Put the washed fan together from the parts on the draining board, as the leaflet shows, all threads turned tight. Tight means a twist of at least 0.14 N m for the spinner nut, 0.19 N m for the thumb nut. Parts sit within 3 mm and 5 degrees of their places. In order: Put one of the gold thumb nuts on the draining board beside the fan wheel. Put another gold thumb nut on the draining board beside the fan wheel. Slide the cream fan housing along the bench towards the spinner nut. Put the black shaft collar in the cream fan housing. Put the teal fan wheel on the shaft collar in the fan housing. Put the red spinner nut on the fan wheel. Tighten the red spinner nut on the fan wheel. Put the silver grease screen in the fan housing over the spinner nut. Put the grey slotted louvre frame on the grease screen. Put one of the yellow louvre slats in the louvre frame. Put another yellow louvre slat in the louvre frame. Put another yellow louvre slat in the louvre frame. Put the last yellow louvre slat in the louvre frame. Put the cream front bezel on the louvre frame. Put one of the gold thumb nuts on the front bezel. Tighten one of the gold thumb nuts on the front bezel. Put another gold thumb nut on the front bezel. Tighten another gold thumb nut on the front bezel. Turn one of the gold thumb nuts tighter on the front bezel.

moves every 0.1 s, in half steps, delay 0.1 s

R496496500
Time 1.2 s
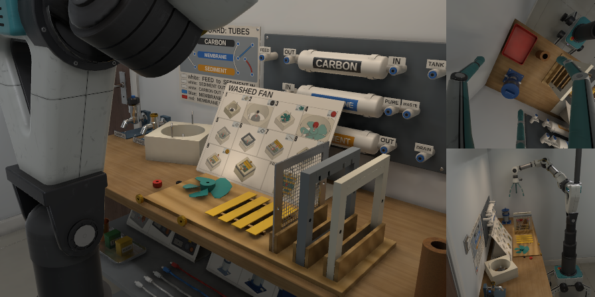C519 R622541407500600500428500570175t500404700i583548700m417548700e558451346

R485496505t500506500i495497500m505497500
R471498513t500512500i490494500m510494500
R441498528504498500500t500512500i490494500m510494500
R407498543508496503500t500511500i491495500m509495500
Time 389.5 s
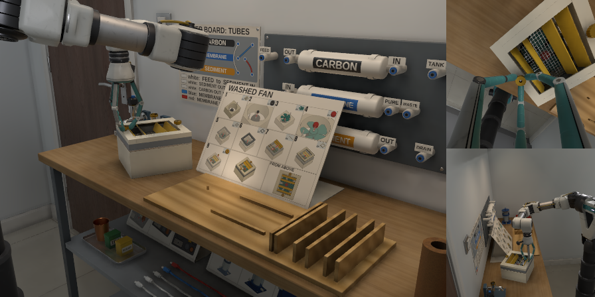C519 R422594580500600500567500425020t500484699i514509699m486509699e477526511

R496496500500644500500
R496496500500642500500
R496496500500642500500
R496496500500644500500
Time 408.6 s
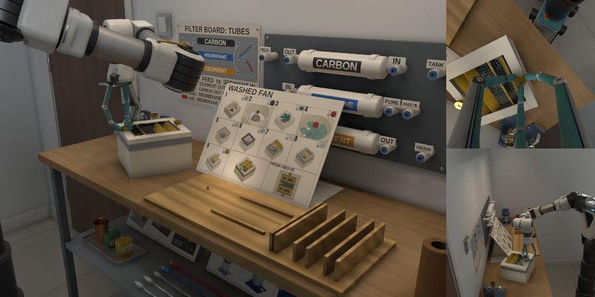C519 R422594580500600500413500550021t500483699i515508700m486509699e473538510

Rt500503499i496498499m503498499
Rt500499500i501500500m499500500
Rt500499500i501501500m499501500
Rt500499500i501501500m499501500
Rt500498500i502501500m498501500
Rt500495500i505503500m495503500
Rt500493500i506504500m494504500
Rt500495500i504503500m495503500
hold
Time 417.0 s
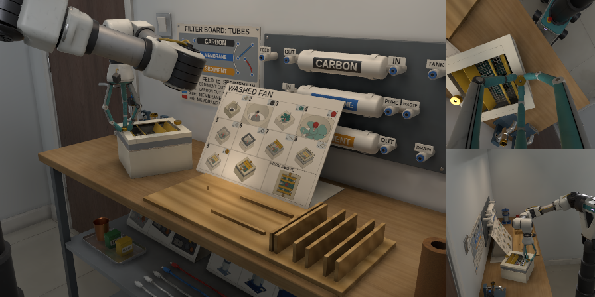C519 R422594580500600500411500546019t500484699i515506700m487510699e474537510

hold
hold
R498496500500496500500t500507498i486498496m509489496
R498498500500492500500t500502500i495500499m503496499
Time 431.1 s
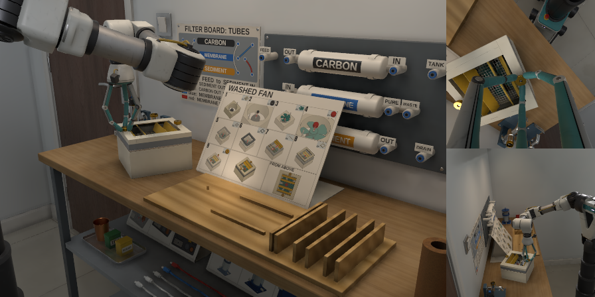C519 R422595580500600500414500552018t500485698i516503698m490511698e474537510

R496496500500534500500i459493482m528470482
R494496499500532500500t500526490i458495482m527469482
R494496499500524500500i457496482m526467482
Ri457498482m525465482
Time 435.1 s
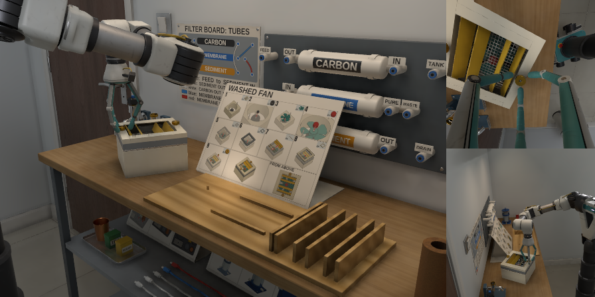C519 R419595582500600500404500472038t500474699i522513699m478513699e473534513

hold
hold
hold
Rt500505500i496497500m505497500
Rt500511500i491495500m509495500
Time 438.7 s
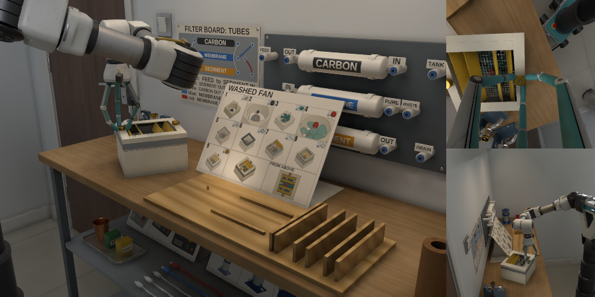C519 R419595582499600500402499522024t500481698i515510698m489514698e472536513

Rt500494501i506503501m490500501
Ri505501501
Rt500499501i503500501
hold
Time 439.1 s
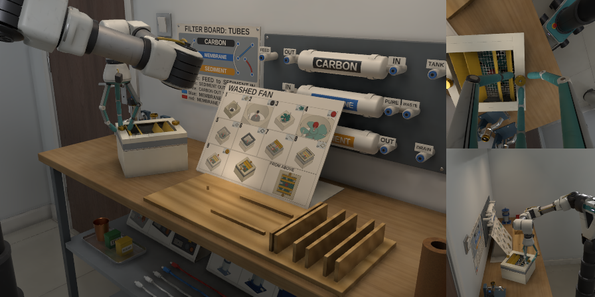C519 R419595582500600500403500522038t500474699i522513700m478514699e472536513

hold
R498496500500496500500m499499501
R498496500500492500500
R498498500500482500500
R498498498500476500500
R498498498500476500500
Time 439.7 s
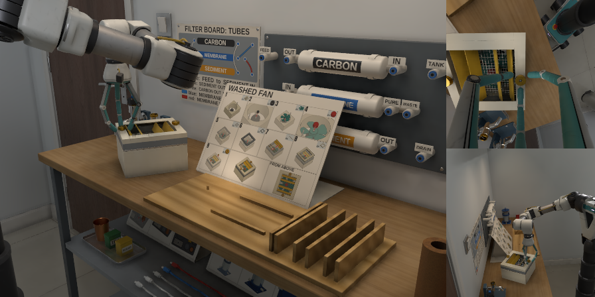C519 R419594582500600500402500518039t500474699i522513700m477513700e472536513

R496498498500484500500
hold
hold
hold
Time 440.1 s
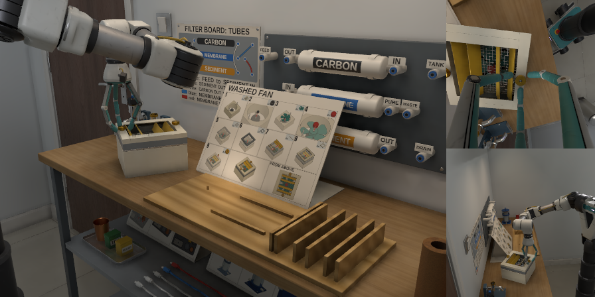C519 R419594582500600500400500508039t500474699i522513700m477513700e473536513

Rt500502501i497499500m504498500
R498498500t500508501i492496500m508496500
Rt500511500i495497500m506497500
Rt500507500i495497500m505497500
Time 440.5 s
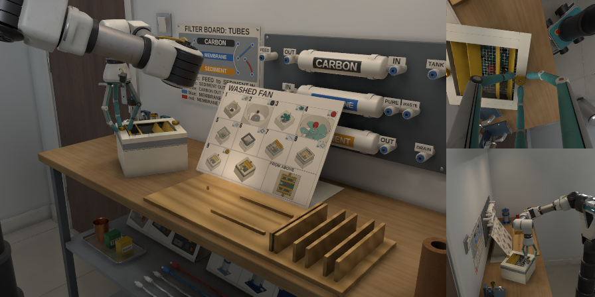C519 R419594582500600500400500507027t500480700i517510700m483510700e473536513

Rt500504499i496497499m505497499
Rt500513495i483490493m517490493
Rt500522490i473484487m528484487
R496498498500510500500t500522491i473484487
R496496498500520500500t500522492i472483487m528485487
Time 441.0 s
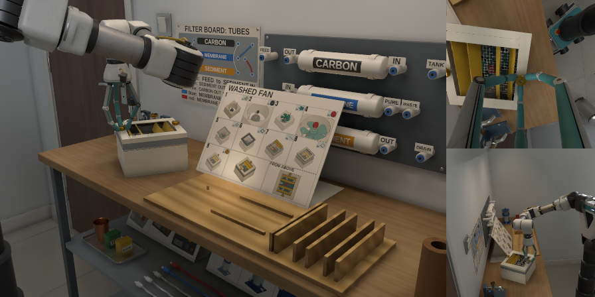C519 R419595582500600500400500507019t500485699i514509699m486507699e473536513

R496496498500526500500t500526490i466479483m534482483e502498496
R496496498500530500500t500527489i464479482m535481482
R496496498500530500500i463480481m534480482
R494496497500532500500
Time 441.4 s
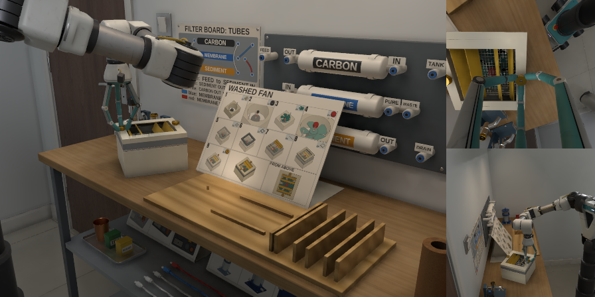C519 R419595582500600500402500520018t500485698i515507699m488508699e473536513

R494496495500532500500i462482481m532478482
R494496495500532500500
R494496495500532500500i460484481m530477483
R494496495500532500500
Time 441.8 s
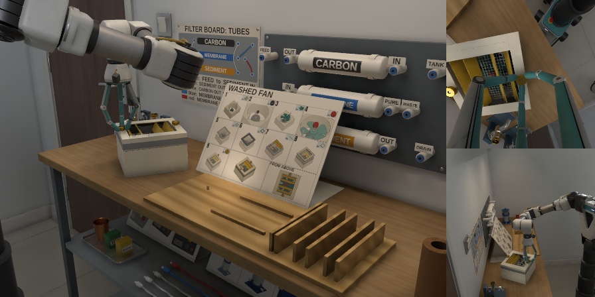C519 R419595583500600500407499537018t500485698i517505699m490510698e472536513

R492496495498532500500i458487481m527475484
R492496495500530500500i457488481m526473484
R494496497500522500500i458489481m527471483
Ri461492482
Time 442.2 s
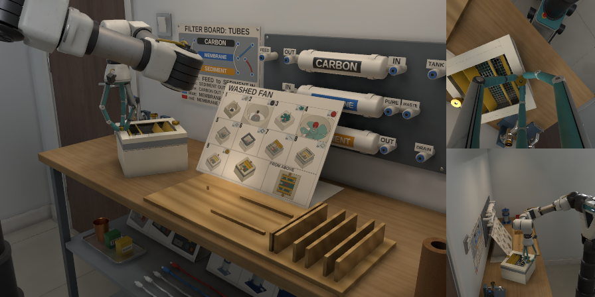C519 R419595582500600500415500553018t500485698i515503698m489511699e472537513

Rt501525490i462494483m527470482
Ri462495484m525469483
hold
Ri462497484m524468483
hold
Rt501524491i461498484m524467483
Rt501524491m524466483
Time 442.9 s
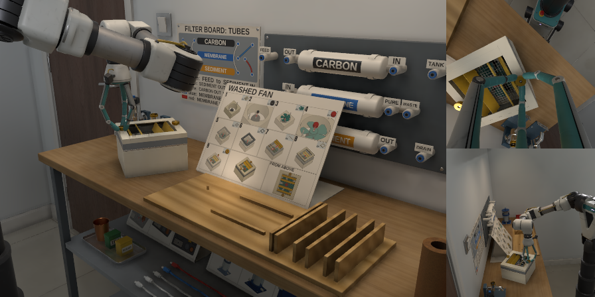C519 R419595582499600500418499557017t500485698i514503698m489511699e472538512

hold
Rt500513496i482495494m515486493
Rt500501500i500500501m501500500
Rt500499500i501501500m499501500
Rt500499500m498500500
Rt500499499i500502499m498500500
Rt500498500i501502500m498501500
Rt500492500i506507500m492502500
Rt500492501i506509500
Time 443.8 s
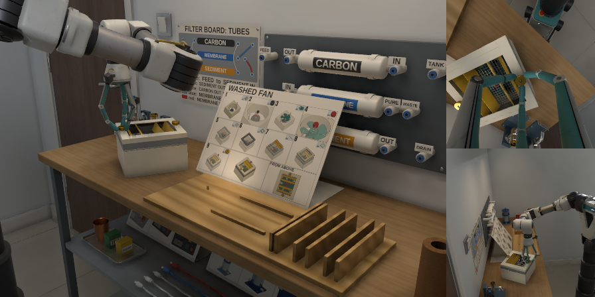C519 R419594582499600500418499557025t500481699i518505699m485513699e472538513

Rt500495500i504506500m494500500
Rt500499500
Ri499501500
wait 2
R500488500500498500500t500500501
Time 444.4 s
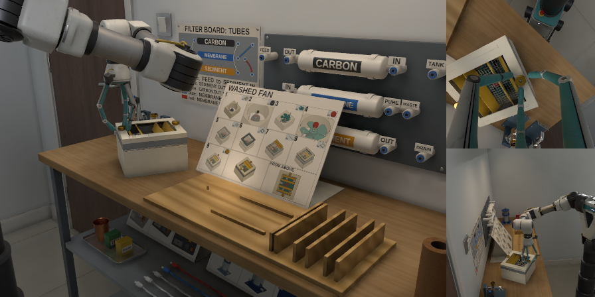C519 R419594582499600500418499557039t500474699i522513699m478513699e472538513

R504476502500494500500
R519462508500484500500
R537456512500470500500
R556460520502456500500
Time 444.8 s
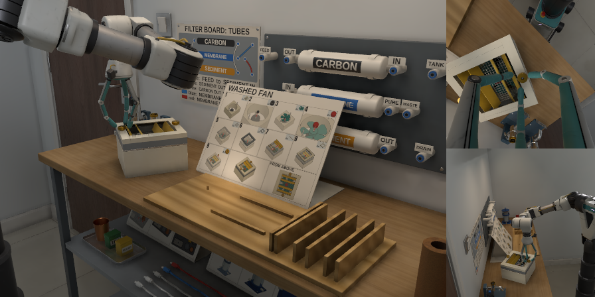C519 R421591583499600500415499553039t500474700i522513699m478513699e472536513

R572470523502444500500
R580482528500438498500
R585488530498436498500
R589494533498436496500
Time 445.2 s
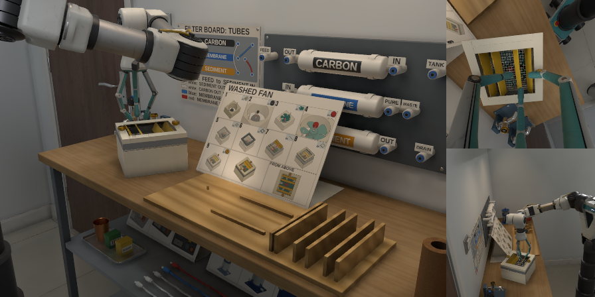C519 R433586587499600500403499524039t500474700i522513699m478513699e476531511

R593496533500436496500
R593502531500438496500
R591506531500440498500
R578514526500448500500
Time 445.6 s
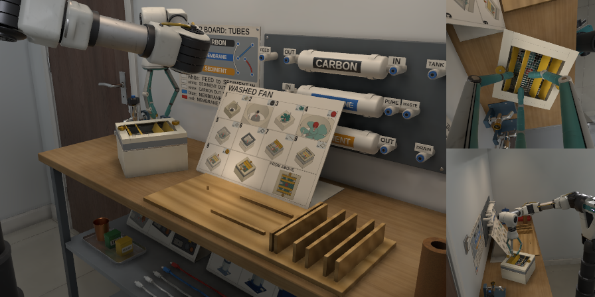C519 R447586592500600499400500492039t500474700i522513699m478513699e477527510

R562518520502458500500
R539520514502472500500
R522516506
R506510503
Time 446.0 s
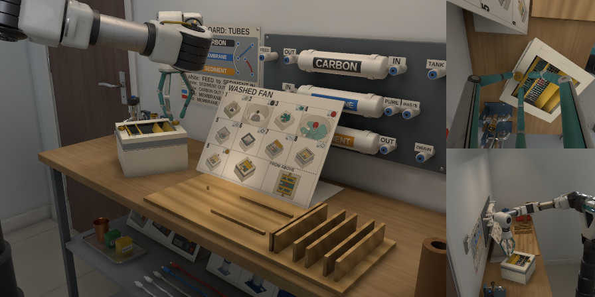C519 R460590596500600499406500465039t500474700i522513699m478513699e478525510

hold
hold
hold
R496504498
R498508500
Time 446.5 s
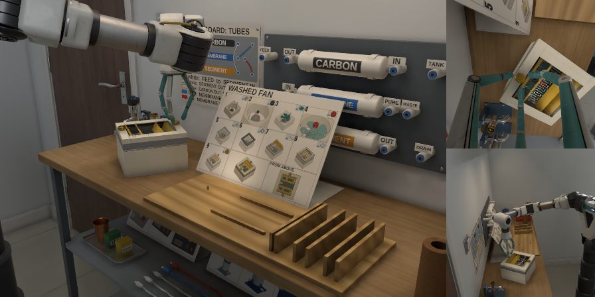C519 R460591597500600500407500464039t500474700i522513699m478513699e478526510

R498514500
R496514500
R496514498
R496510498
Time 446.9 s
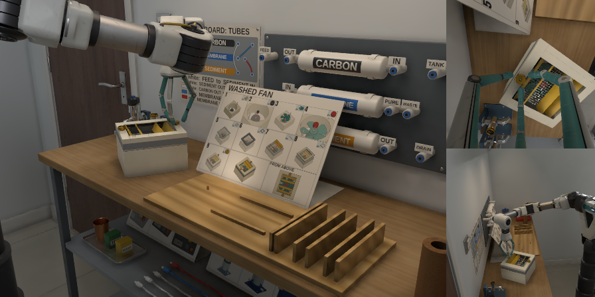C519 R460593597500600500407500464039t500474700i522513699m478513699e478527510

hold
hold
Rm499500500
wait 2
Rt500506500i496498501m504497501
Rt500511500i491495501m509494501
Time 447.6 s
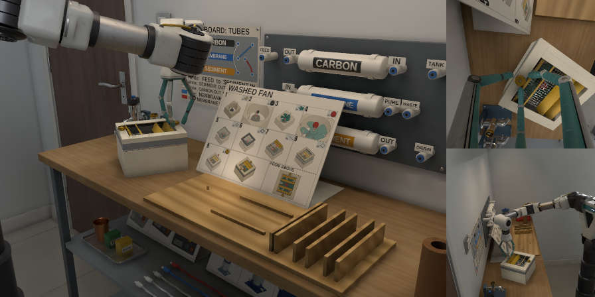C519 R460595597500600500407500464039t500474700i522513699m478513699e477527509

Rt500506500i491495500m509494500
Rt500505500i495497500m505497500
Rt500506498i495497498m506497498
Rt500515495i485491494m516491494
Rt500521492i476486489m525485489
Rt500519493i478486490m523486490
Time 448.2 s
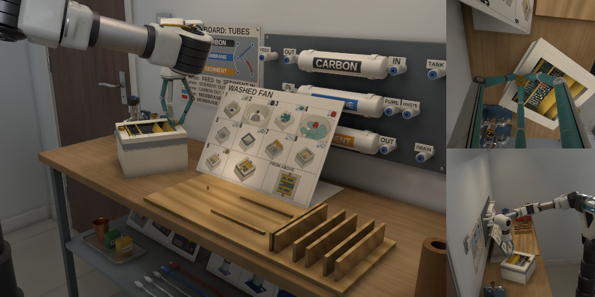C519 R460595597500600500407500464020t500484699i513509699m486509699e477527509

R496498498500506500500t500519493i478486490m523485489
R496498498500518500500t500520492i476485489m525484488
R496498498500528500500t500522492i475484488m526484488
R496498498500534500500t500523491i473484487m527483487
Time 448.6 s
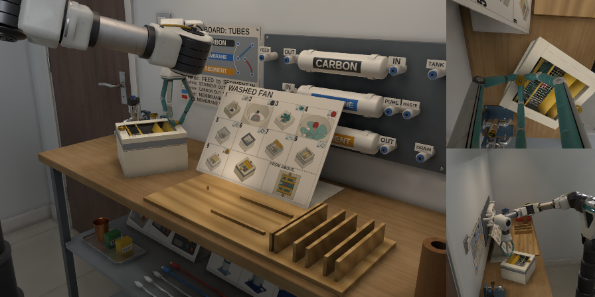C519 R460595597500600500405500469019t500484699i514508699m487509699e477527509

R496498498500538500500t500526490i468483485m530481485
R496498496500538500500i467484484
R496498496500540498500
R496498496500540498500i466486485m527479486
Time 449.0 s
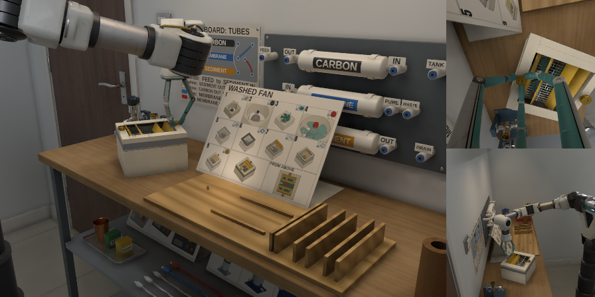C519 R460595597500600500401500489018t500484699i516506699m489509699e477528509

R496498496500540500500
R496498496500540500500i465489485m523477486
R496498498500538500500
R496498500500538500500t500521492i471495488m520476488
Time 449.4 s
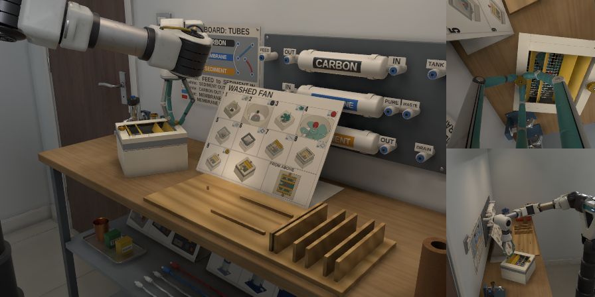C519 R460595597500600500401500512018t500485699i514503699m489512699e477529509

R496498500500532500500t500522492i469495488m521473487
Rt500524491i466496486m522471486
Ri464496486m522469485
Ri464498486m521468485
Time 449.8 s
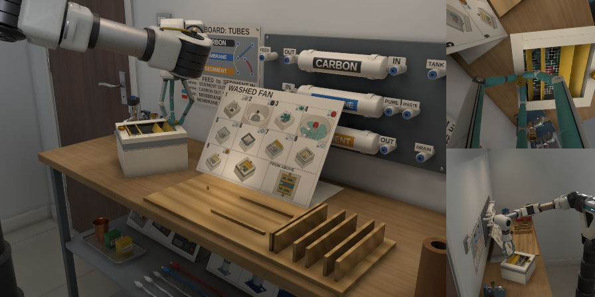C519 R460595596500600500404500527018t500485698i514502698m490513699e477529509

Ri464499486m521467485
Rt501524491i464500486m520466485
hold
Rt501524491i464502487m519465485
hold
Rt501524491i464503487m518463485
Rt501518493i474497490m519476489
Rt500506498i491500497m505491497
Rt500499500i500501500m500501500
Rt500499500i500501500m499501500
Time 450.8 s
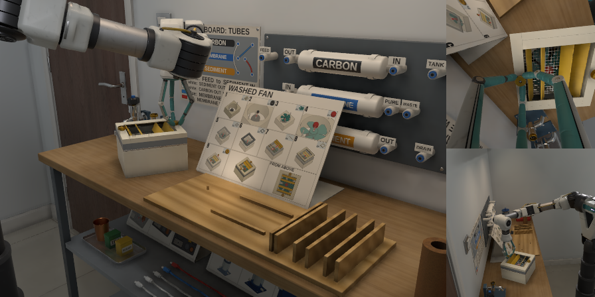C519 R460595596500600500404500528019t500484699i515502698m489512699e477529509

Rt500499500i500502500m498501500
Rt500498500i501503500m497501500
Rt500495500i504506500m493502500
Rt500492500i506509500m490501501
Rt500494501i505508501m489500501
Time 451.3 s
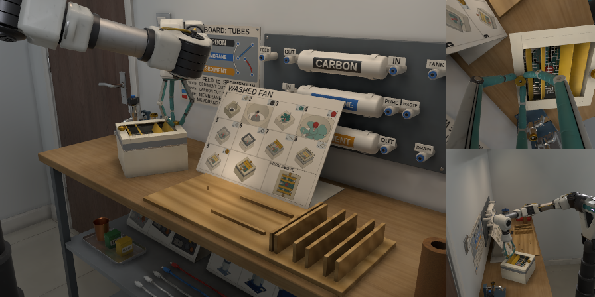C519 R460595597500600500404500528026t500480699i518505699m486514698e477529509

Ri502504501m491499501
Rm493499501
hold
hold
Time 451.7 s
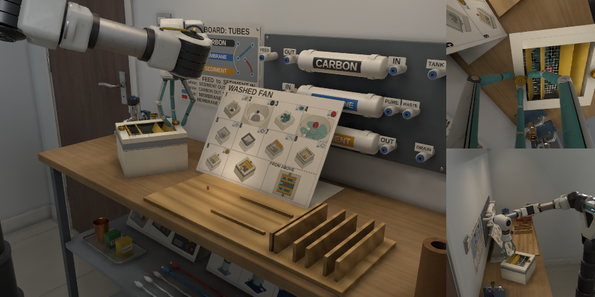C519 R460595597500600500404500528040t500474700i523512699m476513699e477529509

Rt500506500i495498500m504499501
Rt500511500i490495500m510496500
Rt500506500i495498500m511495500
Rt500505500i496497500m505498500
Rt500501500i500499500m504498500
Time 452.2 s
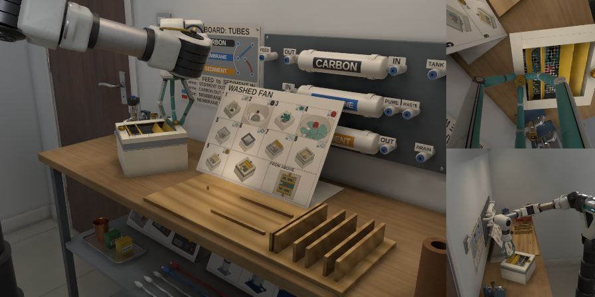C519 R460595597500600500404500528024t500482700i515509700m482510699e477529509

Rt500507497i492495497m507496497
Rt500518493i478487491m521488491
Rt500525490i470483486m529484487
R496496500500506500500t500528489i466480483m533480484
R496496500500516500500t500529488i466478481m534479482
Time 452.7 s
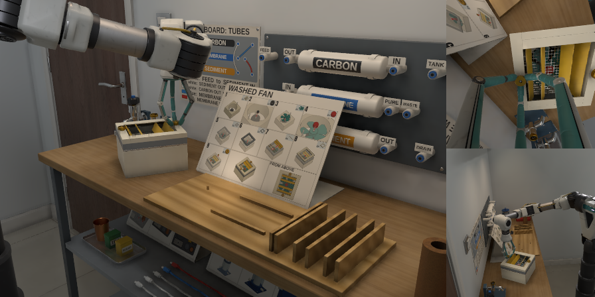C519 R460595597500600500404500528019t500485699i513509699m486509698e477529509

R496496500500524500500i466478481
R496496500500530500500i465478481m532478483
R496496498500530500500i464479481
R496496498500532498500
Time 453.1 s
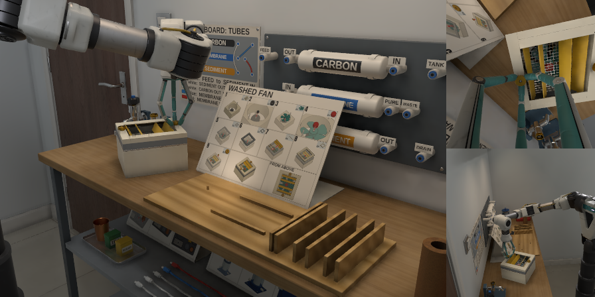C519 R460595597500600500408500539018t500485698i514507699m488510698e477530509

R496496498500532498500i463481481m529475483
R496496498500532500500
R496496498500532500500i461484481m527473483
R494496497500532500500m525471484
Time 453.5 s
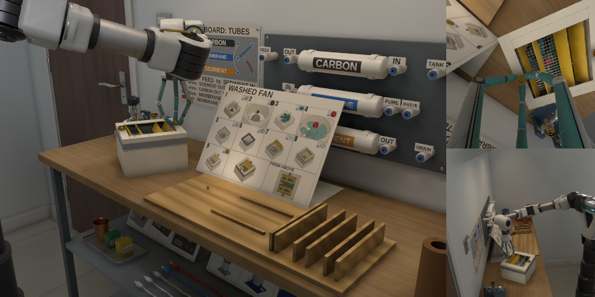C519 R461595597500600500416500555018t500485698i515505699m490511698e476530510

R494496495500532500500
R494496495500532500500i459487481m523469484
R494496495500526500500i458488481m522468484
hold
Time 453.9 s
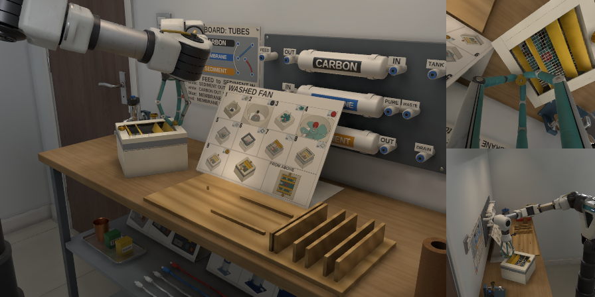C519 R461595597500600500427500569018t500485698i517504699m489509698e476531510

Rm531483484
Ri460481479m533488484
Rt501527489m534488484
Ri462480480m534488484
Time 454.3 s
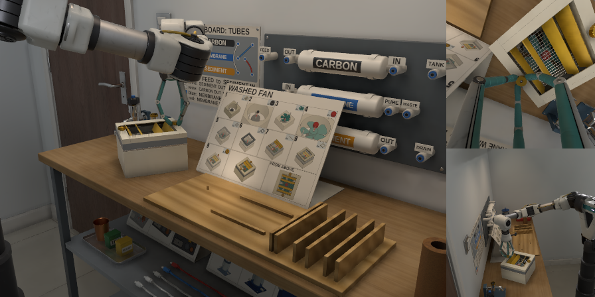C519 R461595596500600500432500573017t500486698i514509699m485501698e476531509

Rm535489484
hold
Ri462480480m535490484
Rt501526490i462479480m536491484
Rt500520493i471484487m526491489
Rt500507498i489494497m510497497
Rt500499500i500501500m499500500
Rt500499500i500501500
Rt500499500i501501500m499501500
Rt500499500i501501500m499501500
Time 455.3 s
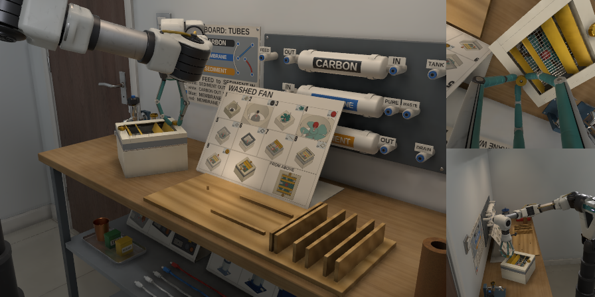C519 R461595597500600500432500573022t500484699i516509700m483502698e476531510

Rt500495500i505503500m495505500
Rt500492500i506503500m494508501
Rt500492500m496508501
R498498500500502500500t500496501m499505501
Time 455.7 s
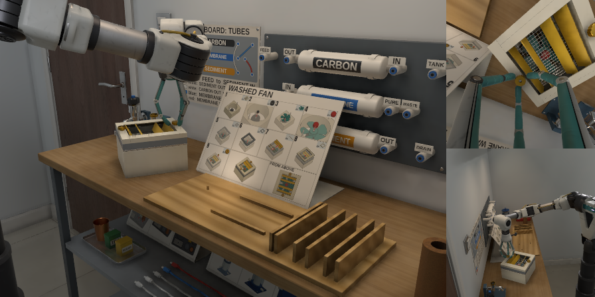C519 R460595597500600500432500573032t500478699i520512700m479507698e476531510

Rm500503501
hold
Rm500501500
hold
hold
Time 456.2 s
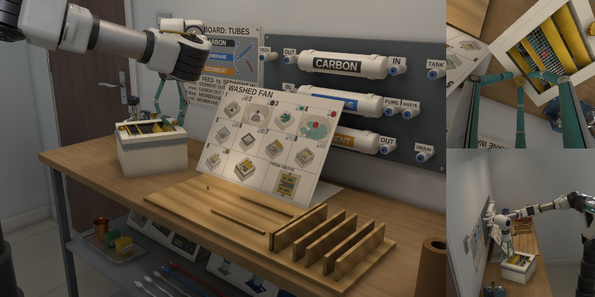C519 R460595597500600500433500574039t500474700i522513700m478513700e476531510

R496498498500496500500
R496498498500490500500
R498498498500480500500
R498498498500474500500
R498498498500478500500m501501500
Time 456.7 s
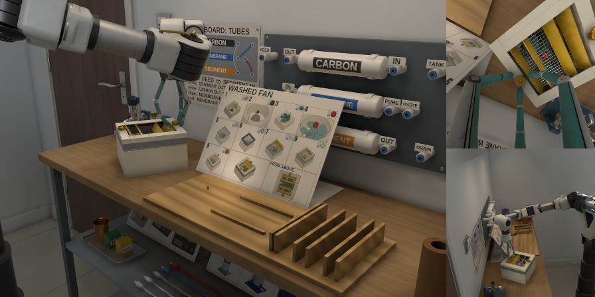C519 R460595597500600499428500569039t500474700i522513700m476512700e476531510

R496498500502484500500m502502500
R496498500
Rm503503500
Rm504503500
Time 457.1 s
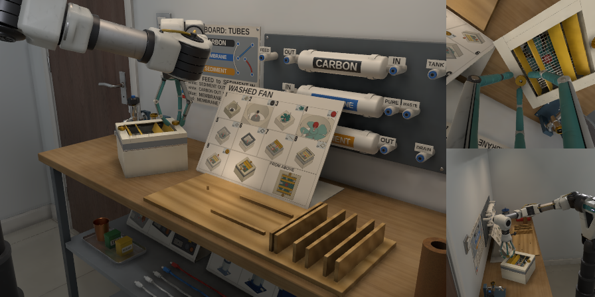C519 R461595597500600500422500563040t500474700i522513700m475511700e476530509

Rm504504500
Rm505504499
Rm505505499
Rt500506500i495497500m508500500
Rt500511500i490494500m512496500
Rt500511497i486492496m516494496
Rt500521492i473484488m532485487
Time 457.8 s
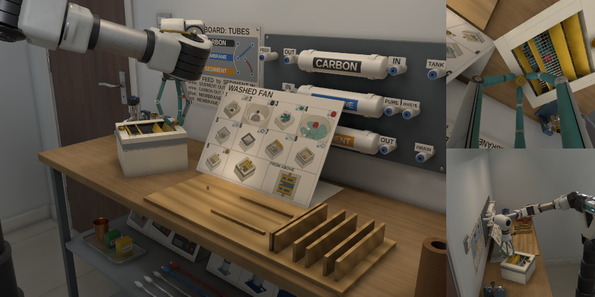C519 R461595597500600500422500562031t500480700i518510700m477510701e476530509

Rt500528488i463479481m542481480
Ri464478481m538489484
R494496499500506500500i465476481m531493488
R494494499500516498500i465475481
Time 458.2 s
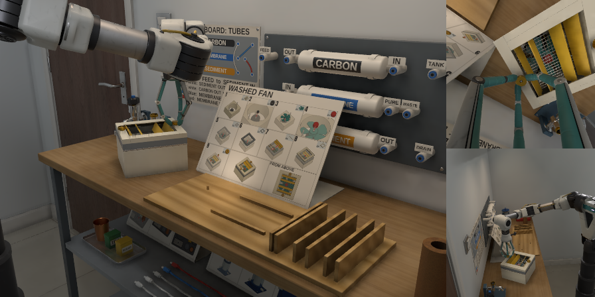C519 R461595597500600500422500562017t500486697i514510699m486501697e477531509

R494494499500524498500i466474481m532494488
R494496499500528500500
R494496499500530500500i467475482
R494496499500532500500
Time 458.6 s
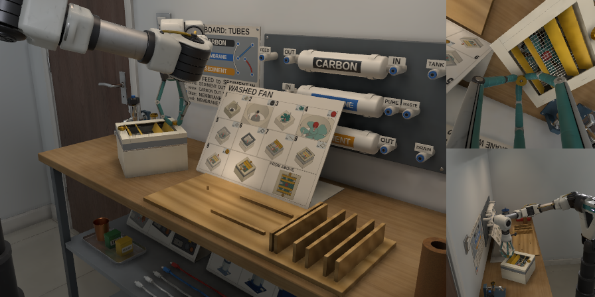C519 R461595597500600500430500572017t500486697i515508699m486503697e476531509

R492496499500532500500
R492496497500532500500
R492496497500532500500i463478481m528490488
R490496497500532500500
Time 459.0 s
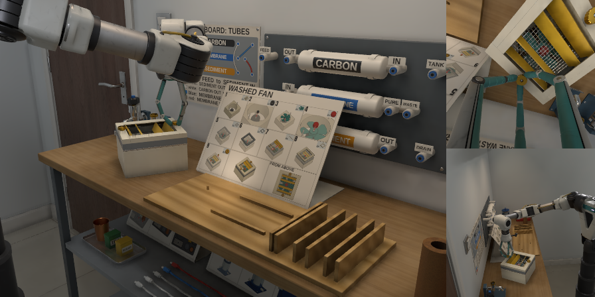C519 R461595597500600500445500583017t500486697i518505699m488505697e476531509

R490496497500532500500t501525490i462481481m527488489
R490496497500530500500
R490496497500526500500t501525490i460483481m525485489
hold
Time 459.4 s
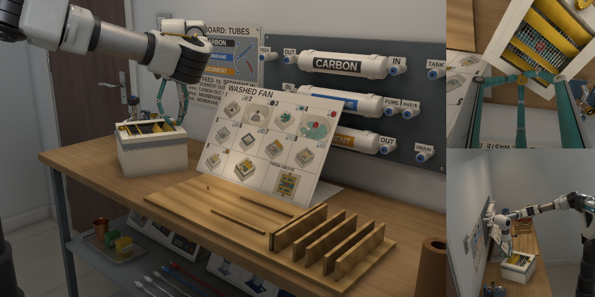C519 R461595597500600500460500592018t500486697i519503699m490508698e476532509

R488496499t501524490i458485480m523483488
Rt502524490i458486480m522482488
Rt502524490i457487480m521481489
Rt502524490
Rt502524490i456488480m521481489
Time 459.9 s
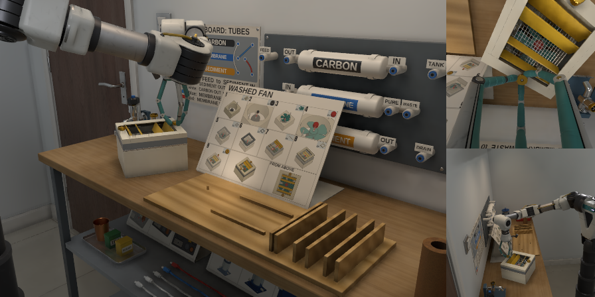C519 R462595597500600500465500593018t500486697i519503699m490507698e476532509

Rt502524490m521480489
Rt502524490i456488480m520480489
Rt502524490i456489479m520479489
Rt502518493i466491486m516485492
Rt501506498i488497497m506495498
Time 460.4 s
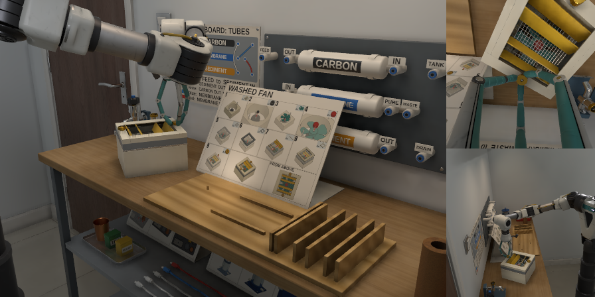C519 R461595597500600500464500593017t500486697i519504699m489506698e476532509

Rt500499500i501500500m500501500
Rt500499500i501500500m500501500
Rt500499500i502501500m499501500
Rt500500499i503501500m500501499
